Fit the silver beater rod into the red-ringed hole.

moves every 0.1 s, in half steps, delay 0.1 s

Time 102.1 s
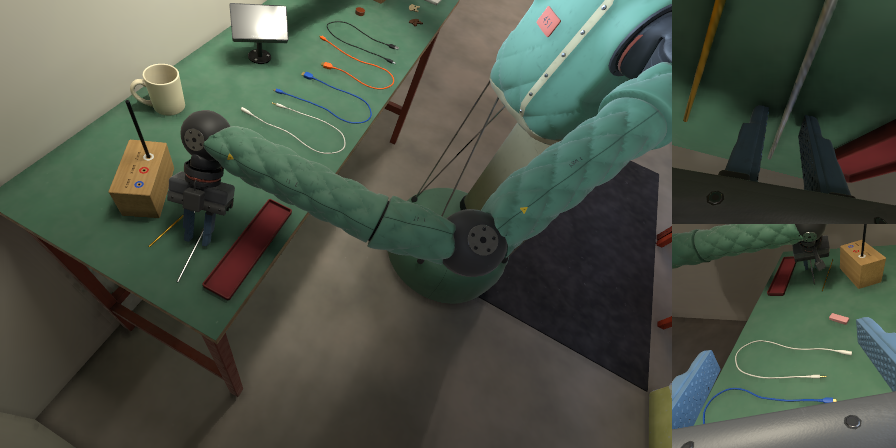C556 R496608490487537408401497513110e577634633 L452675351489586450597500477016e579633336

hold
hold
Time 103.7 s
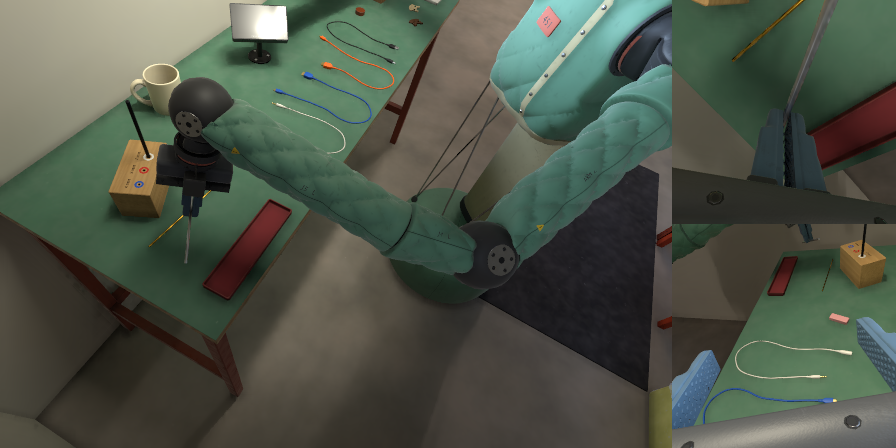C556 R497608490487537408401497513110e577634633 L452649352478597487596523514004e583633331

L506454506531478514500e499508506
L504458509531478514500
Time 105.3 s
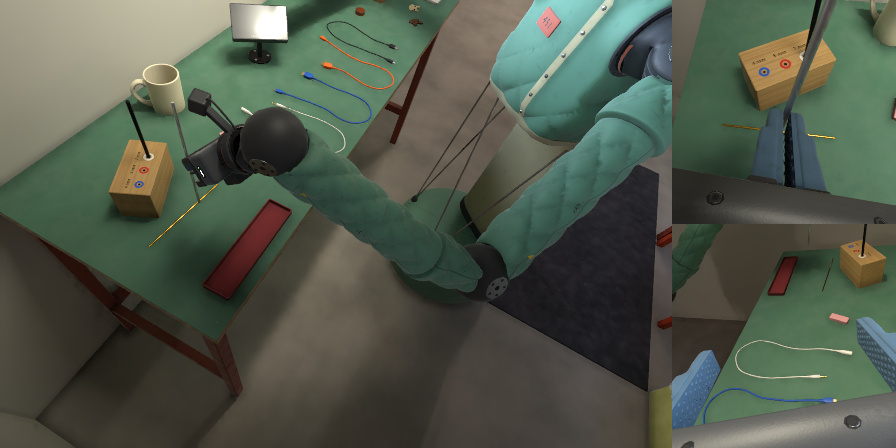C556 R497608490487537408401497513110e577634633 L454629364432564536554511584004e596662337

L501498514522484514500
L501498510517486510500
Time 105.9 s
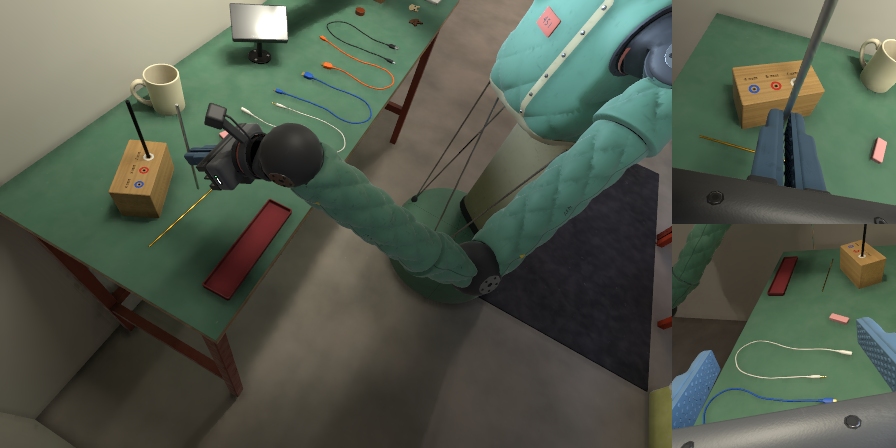C556 R497608490487537408401497513110e577634633 L453629367422551537543500590004e600673345

hold
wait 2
L479496508
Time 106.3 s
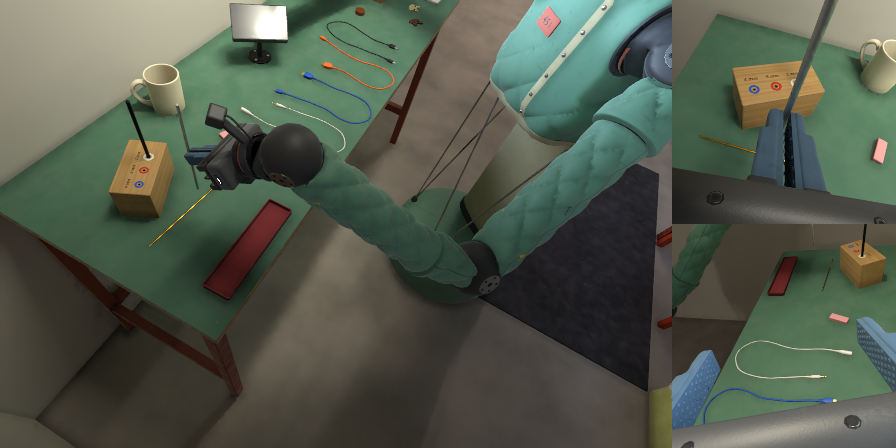C556 R497608490487537408401497514110e577634633 L453629367422551537543500590004e600673345

L453496520
L426496532
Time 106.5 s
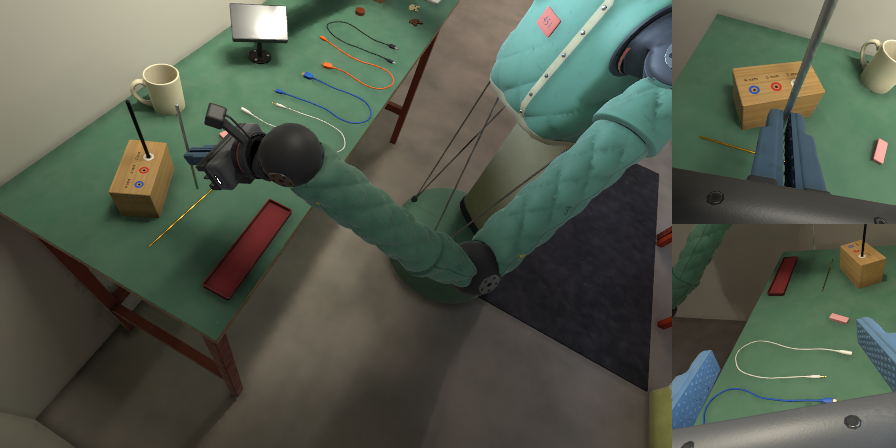C556 R497608490487537408401497514110e577634633 L453629367422551537543500590004e599672346

L414496537e429452543
R503496499 L414498537500498500500
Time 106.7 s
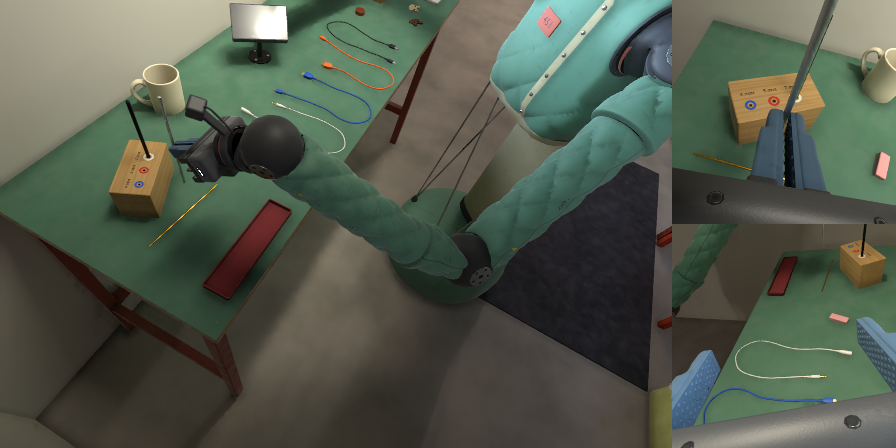C556 R497608490486537408401497514110e577634633 L444629371423551537544500590004e593669349

L421500534
L441506525500500500500
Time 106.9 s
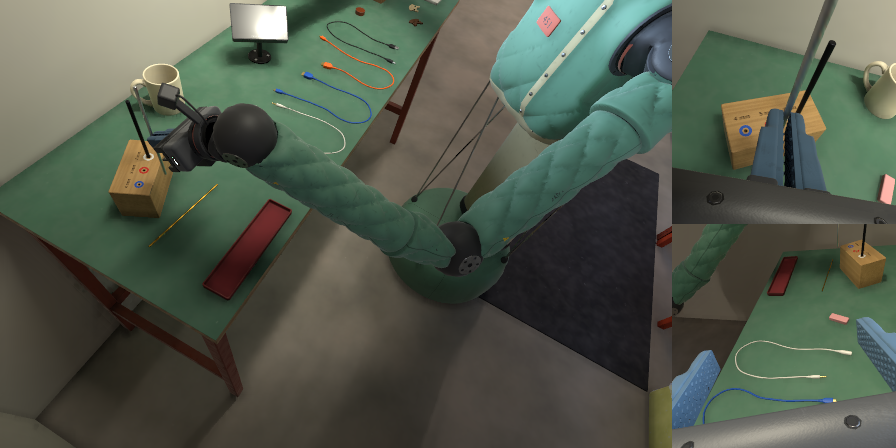C556 R496608490487537408401498513110e576634633 L435629375423551537543500590004e587664353

L461510514
L481514507
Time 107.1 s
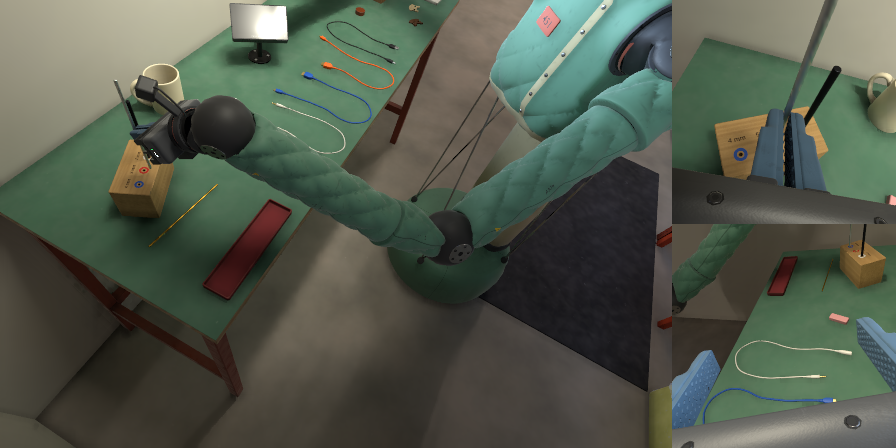C556 R496608490487537408401498513110e577634633 L428630378423552537543500590004e582661357

R504498498 L495512501
L500504500
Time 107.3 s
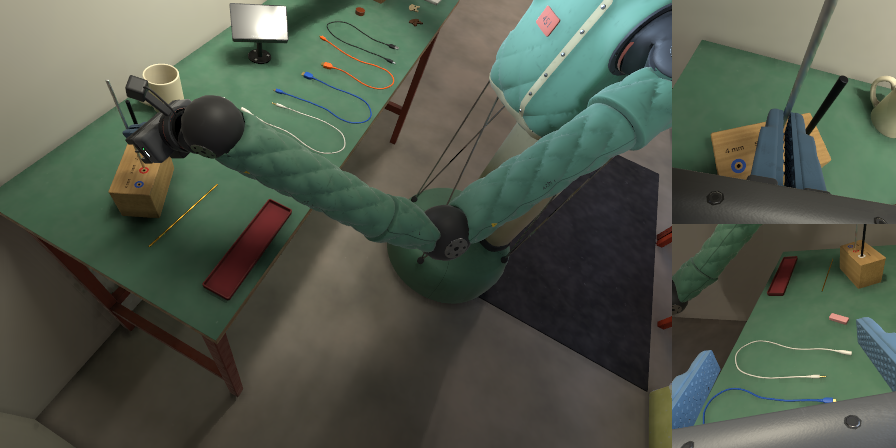C556 R496608490487537408401498514110e577634633 L425632379423552537543500590004e581660358

hold
L503498499
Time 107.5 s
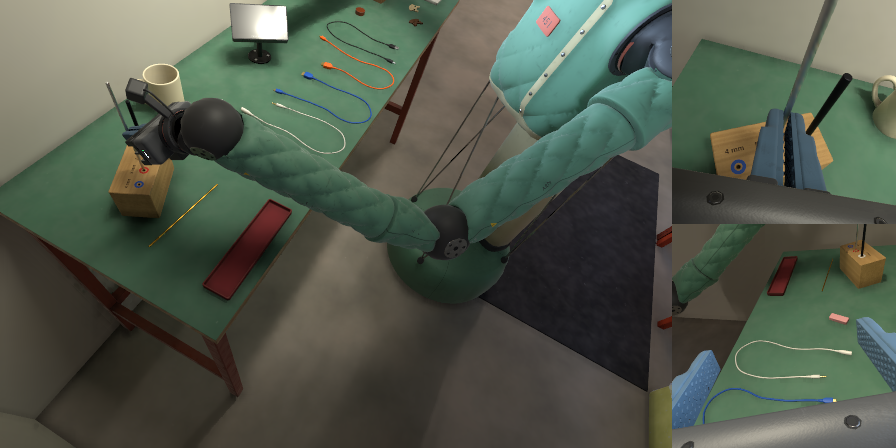C556 R496608490486537408401497514110e577634633 L424632379423552537543500590004e581660359

R503498499
hold
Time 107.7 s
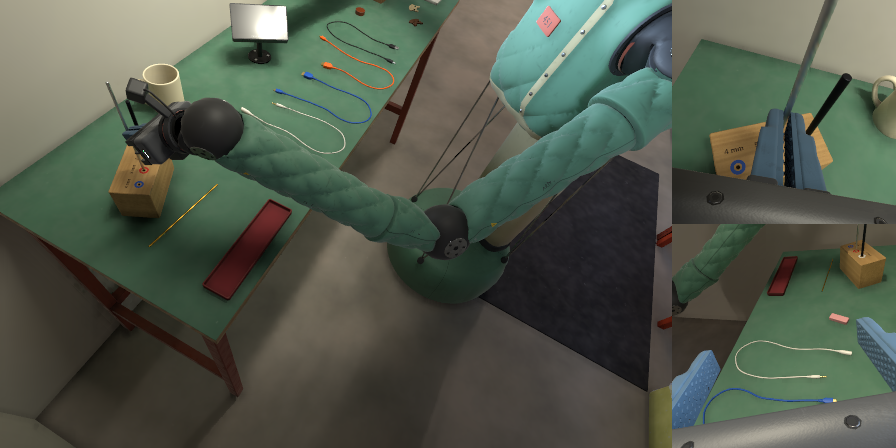C556 R497608490486537408401497514110e577634633 L424632379423552537543500590004e581660359

L503500499
R503496499 L503504499
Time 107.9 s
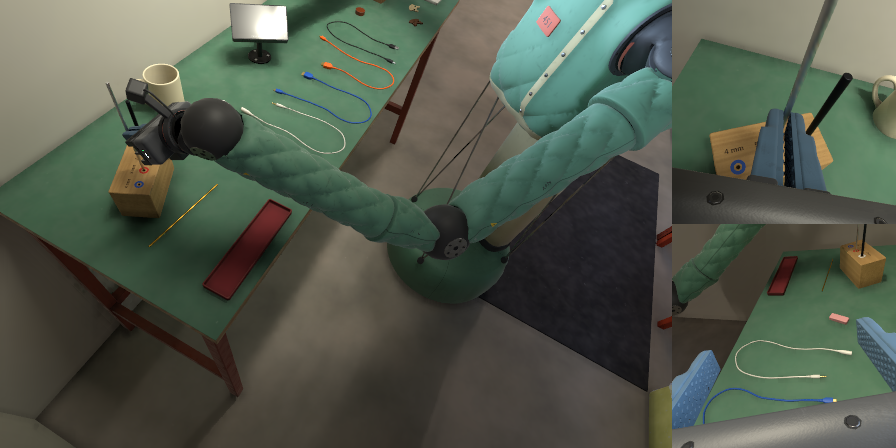C556 R496608490487537408401497513110e577634633 L424633379423552537543500590004e581660359

L503508499
L503510499
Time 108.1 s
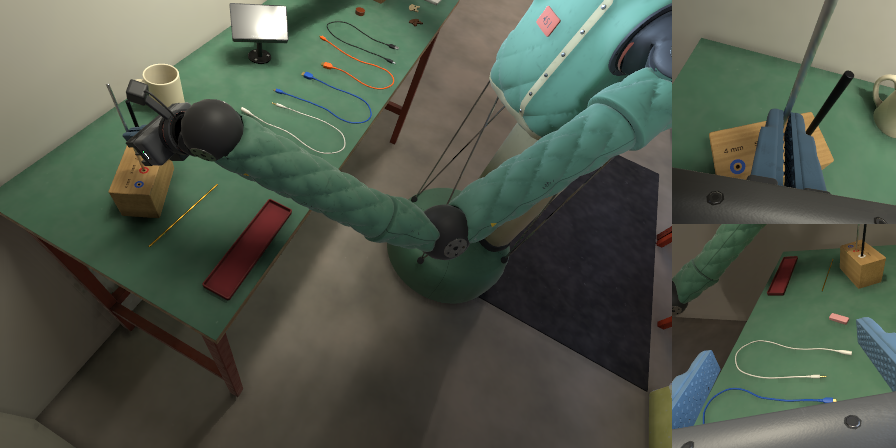C556 R496608490487537408401498513110e577634633 L424634379423552537543500590004e581661359

L503512499
L503518499
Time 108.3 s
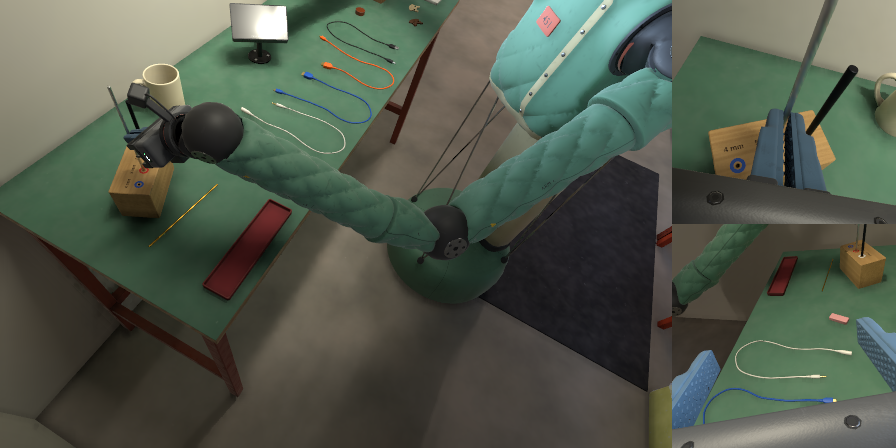C556 R496608490487537408401497513110e577634633 L424634379423552537543500590004e581661359

L503526499
L503532499
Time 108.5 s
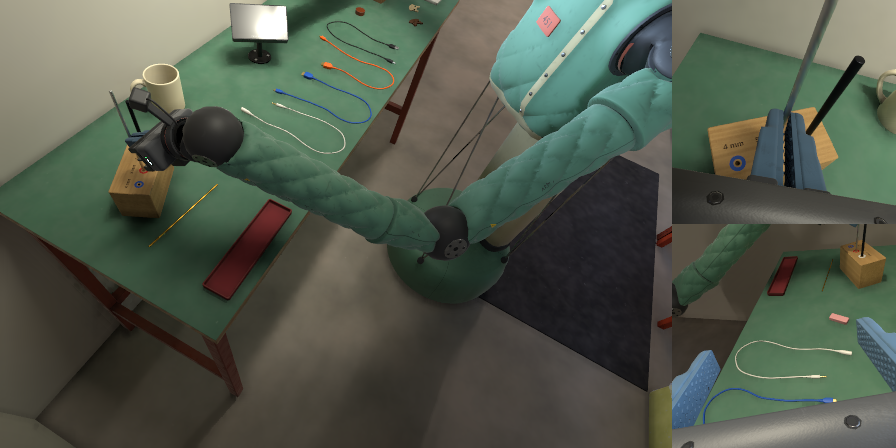C556 R497608490487537408401497513110e577634633 L424637379423552537543500590004e582662360

L501536498e499504509
L502538497e500504507
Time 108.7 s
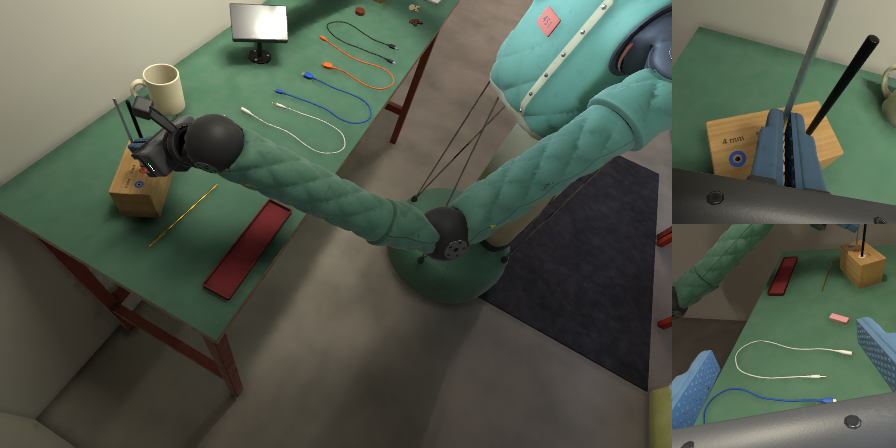C556 R496608490487537408401497513110e577634633 L424640379423552537543500590004e583664360

L504536498
L503528499
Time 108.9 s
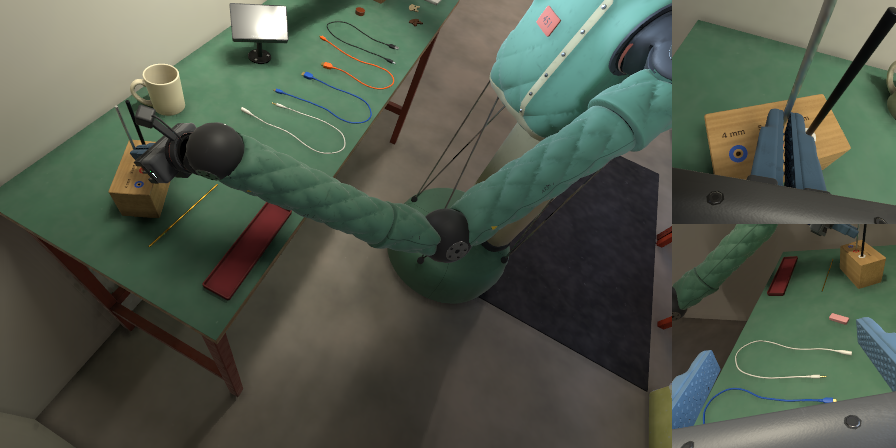C556 R497608490487537408401497514110e577634633 L424645379423552537543500590004e584665360

L503516499
L503512499
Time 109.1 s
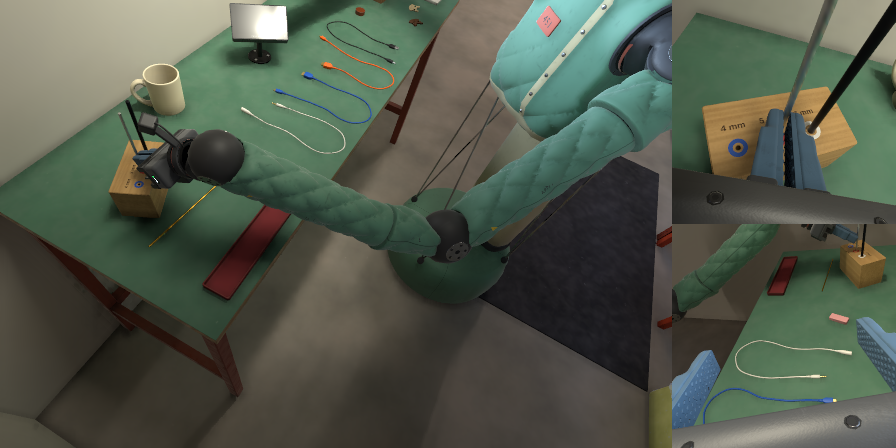C556 R496608490487537408401497514110e577634633 L424648379423552537543500590004e585666360

hold
L503504499
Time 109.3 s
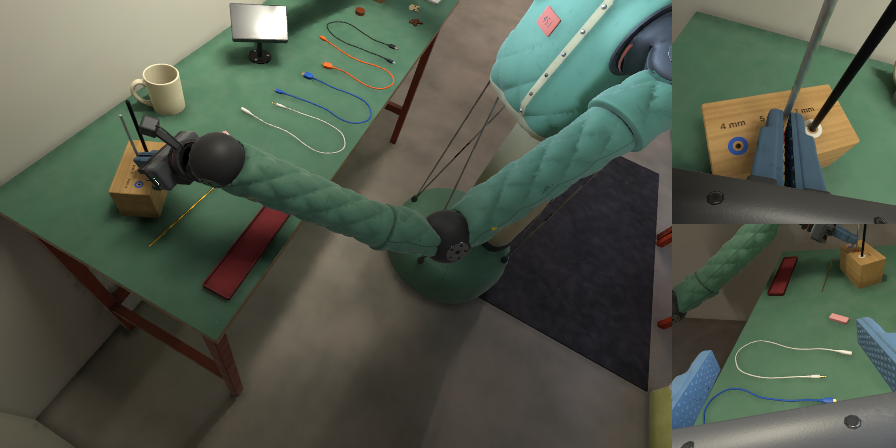C556 R497608490487537408401497513110e577634633 L424649379422551537543500590004e585667361

hold
hold
L501504498501500498518
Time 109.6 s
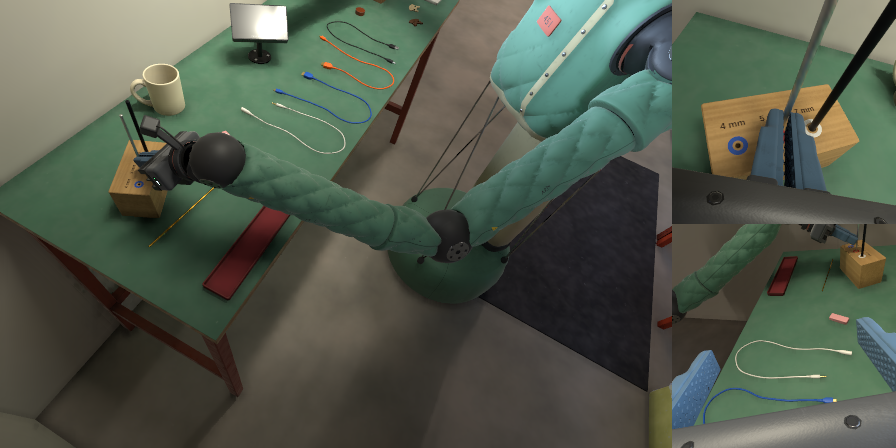C556 R497608490487537408401497513110e577634633 L424649379422551537543500590004e585667361

hold
L503504499
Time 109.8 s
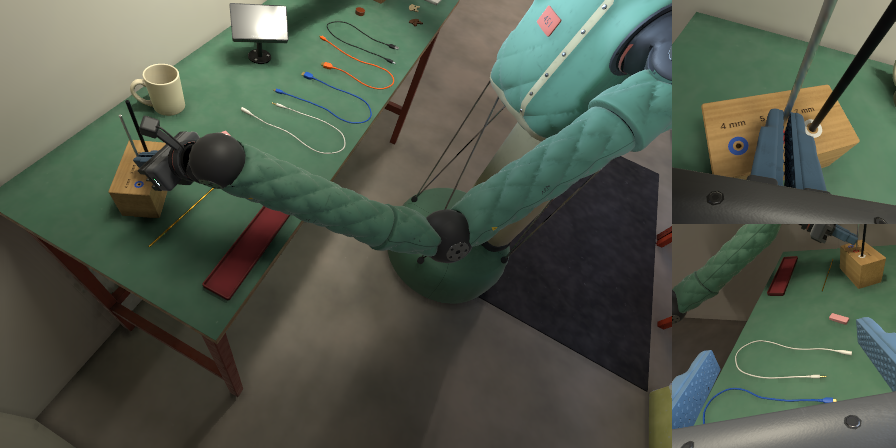C556 R497608490487537408401497513110e577634633 L424649379422551537543500590004e585667361

hold
hold
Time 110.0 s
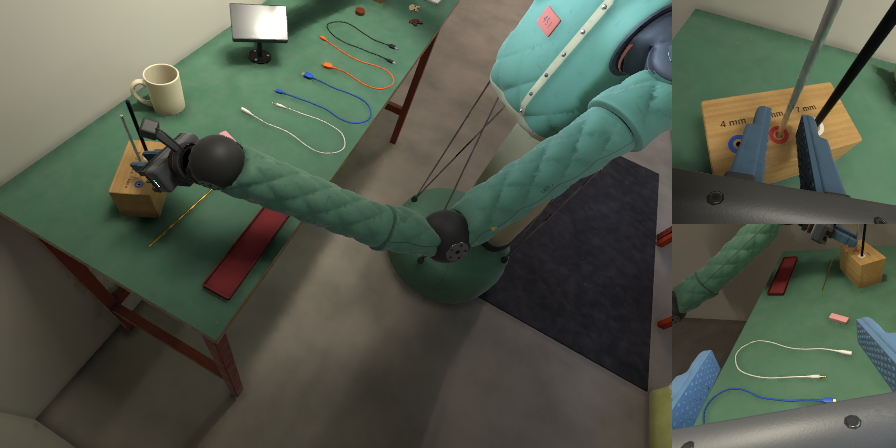C556 R496608490487537408401498514110e577634633 L424650379423551538543499590022e585667361

hold
L512490496
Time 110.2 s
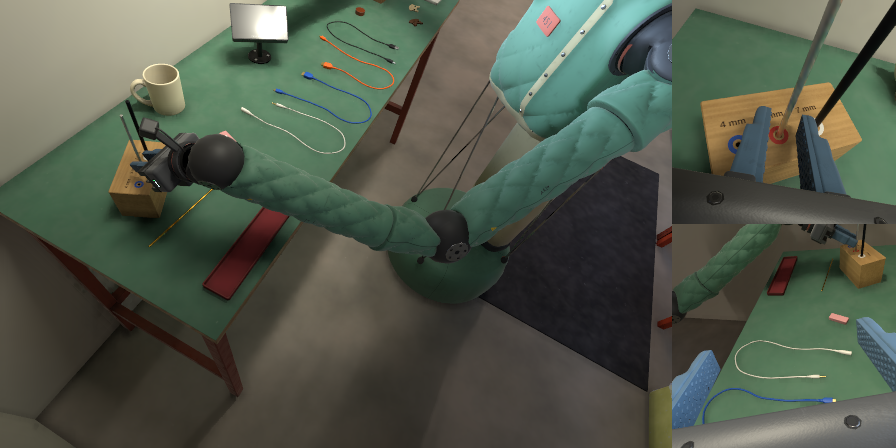C556 R496608490487537408401498514110e577634633 L424650379423551537543499590022e585667361

L523480488
L541468478500500500506
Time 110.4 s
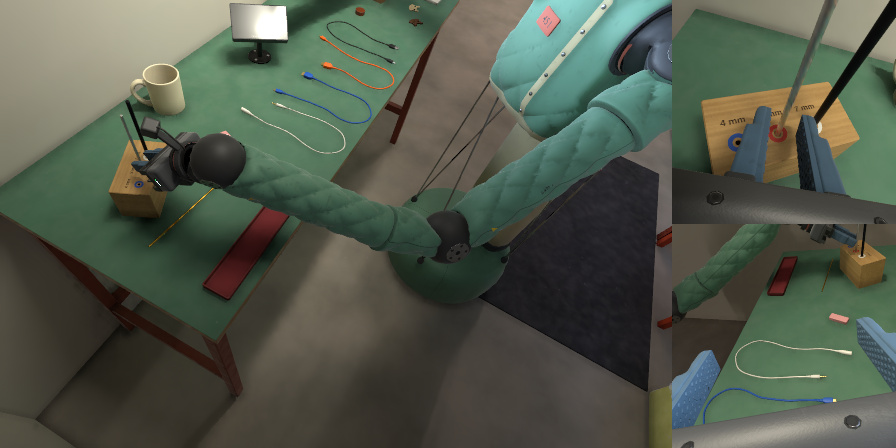C556 R496608490487537408401497514110e577634633 L425649379423551537543499590022e586668360

L561458469
L576450464500500500528
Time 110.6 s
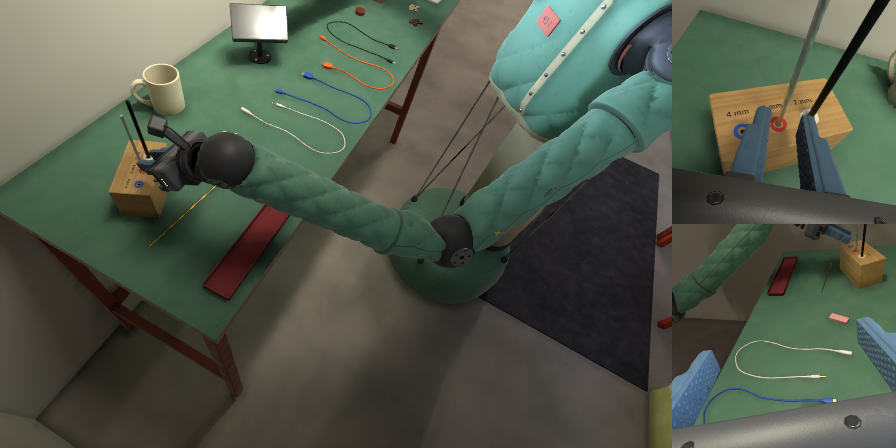C556 R496608490487537408401498513110e577634633 L428646377423551537543499590022e588669358

L582442461e532506459
L576448464500500500522
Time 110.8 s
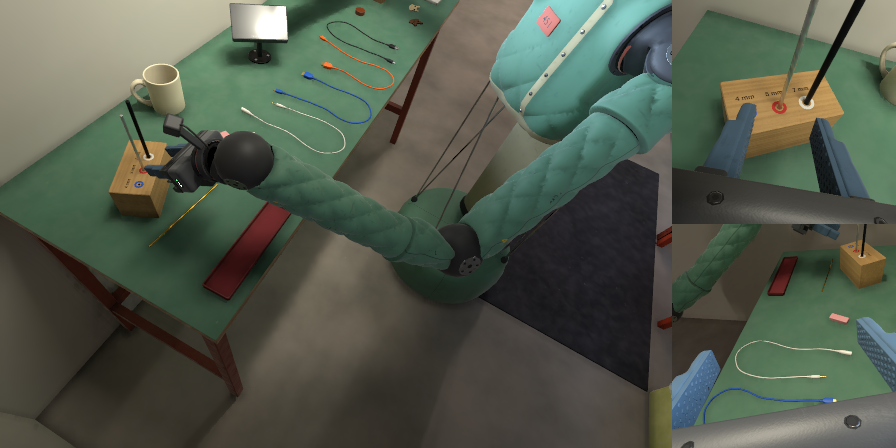C556 R497608490487537408401497513110e577634633 L438640372423551537543500590050e592671354

L560460471
L539474482
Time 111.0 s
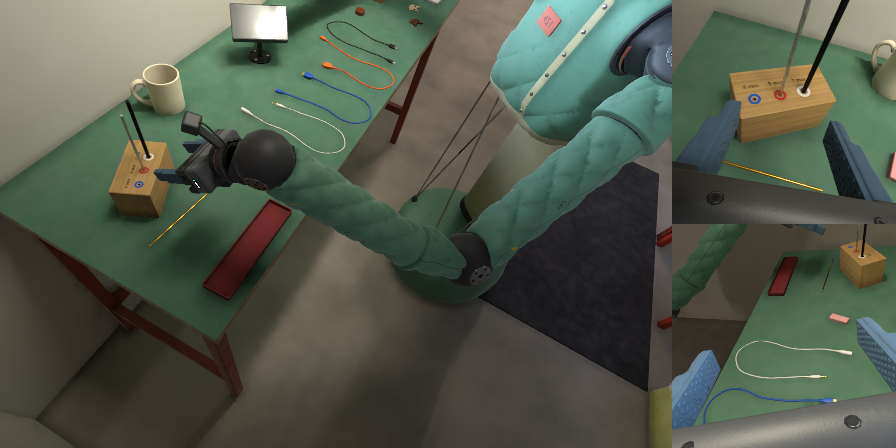C556 R497608490486537408401497514110e577634633 L446635369423551537543500590067e596672349

hold
hold
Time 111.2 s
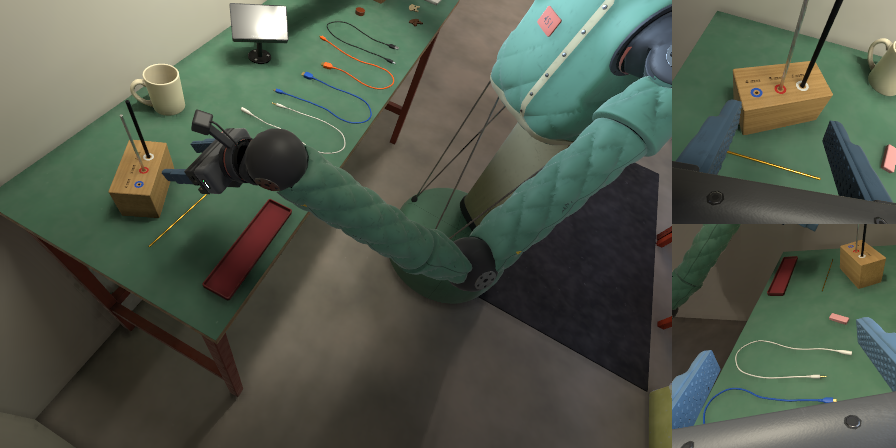C556 R497608490487537408401497514110e577634633 L449633367423552537543500590067e598672347

hold
hold
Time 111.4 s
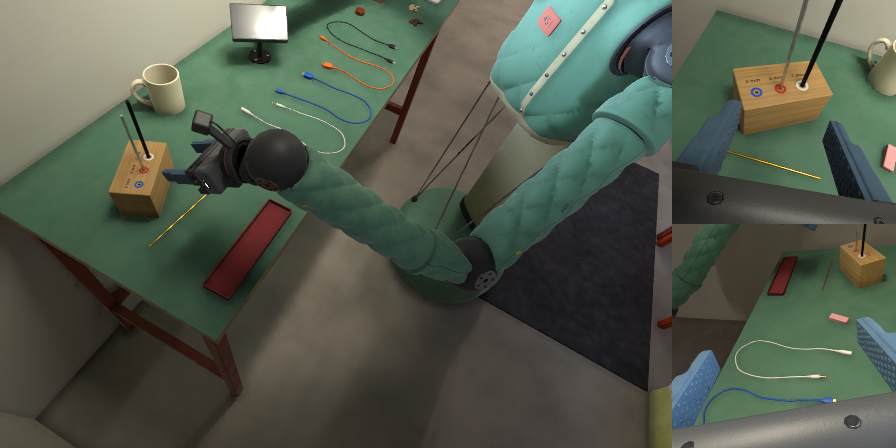C556 R496608490487537408401498513110e577634633 L448633367423552537543500590067e598672347

hold
L504496498
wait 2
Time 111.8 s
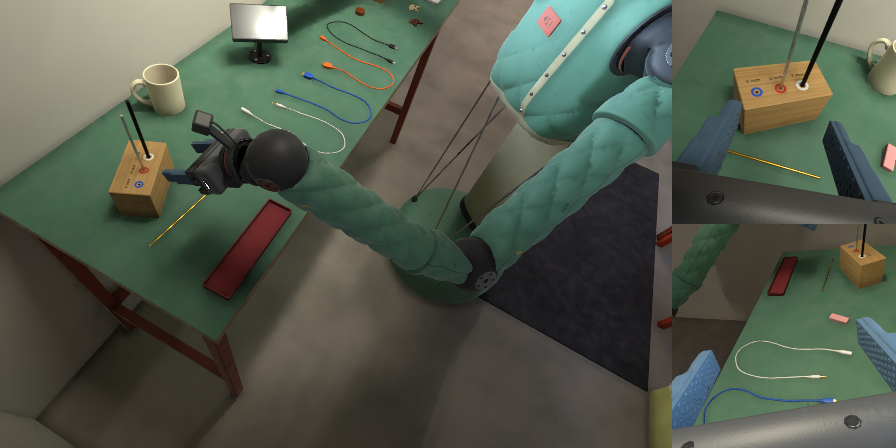C556 R496608490487537408401497513110e577634633 L449633367423552537543500590067e599672347

L503496499
hold
hold
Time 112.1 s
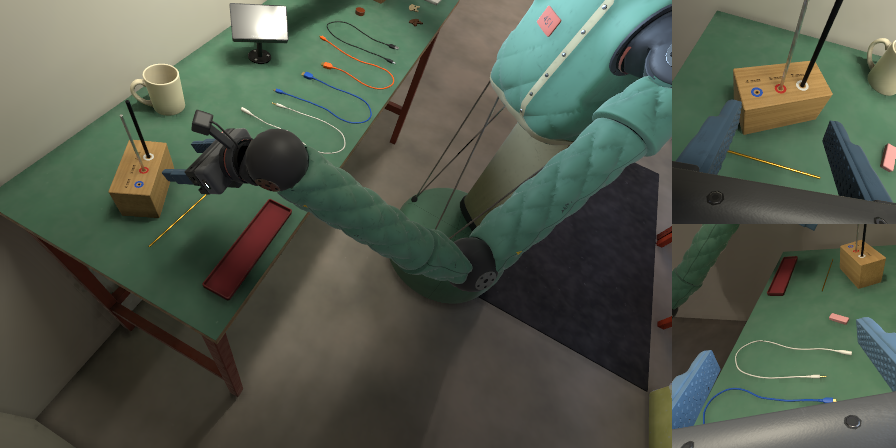C556 R496608490487537408401497514110e577634633 L449633367423552537543500590067e598672347

hold
hold
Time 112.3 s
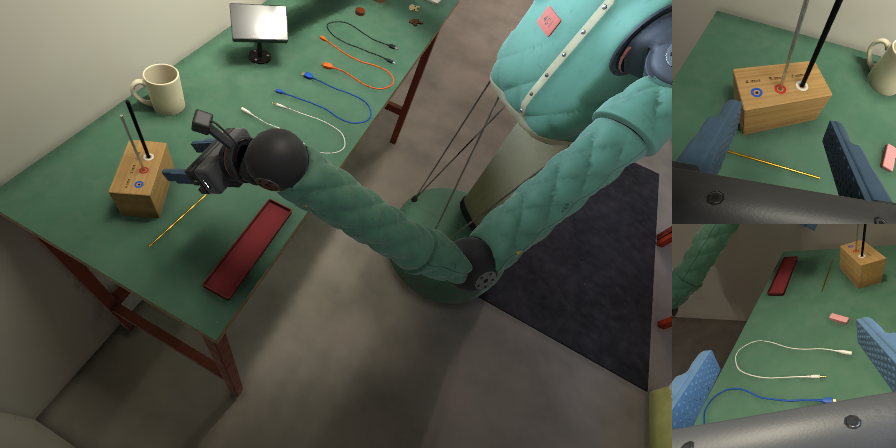C556 R496608490487537408401497514110e577634633 L449633367423552537543500590067e598672347

hold
hold
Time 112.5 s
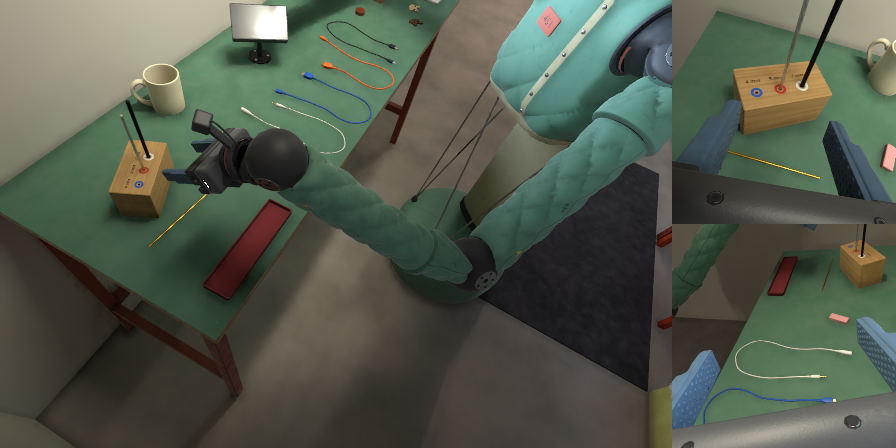C556 R496608490486537408401497514110e577634633 L449633367423552537543500590067e598672347

hold
hold
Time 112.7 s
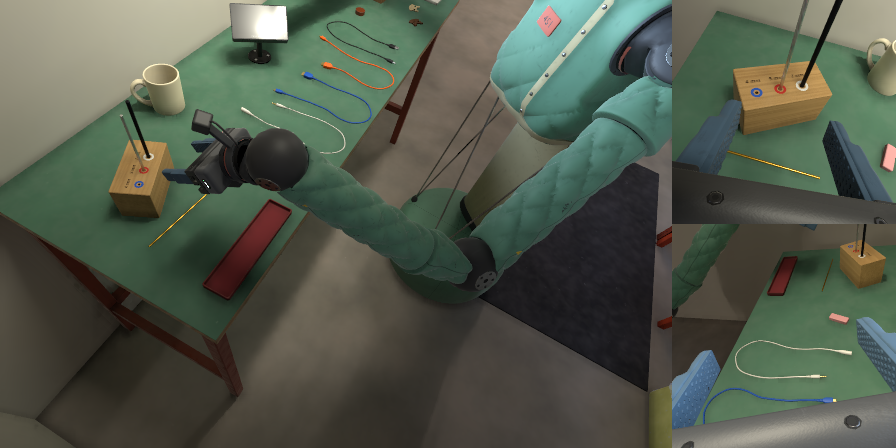C556 R496608490486537408401497514110e577634633 L449633367423552537543500590067e598672347

hold
hold
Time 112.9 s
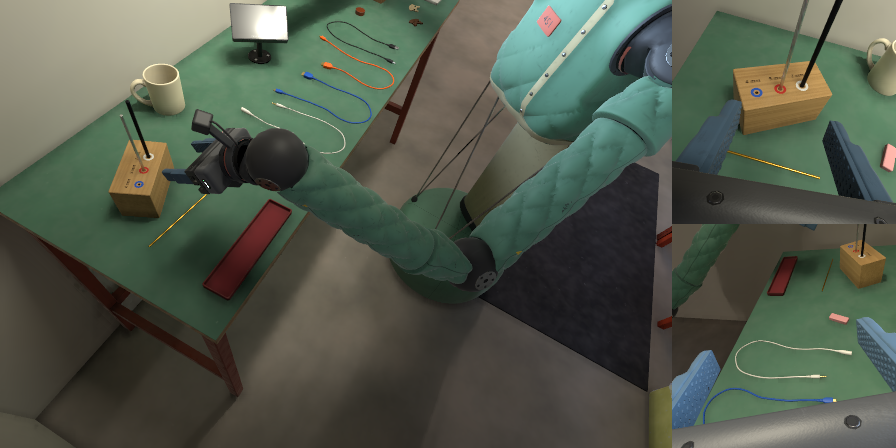C556 R496608490486537408401497514110e577634633 L449633367423552537543500590067e598672347

done
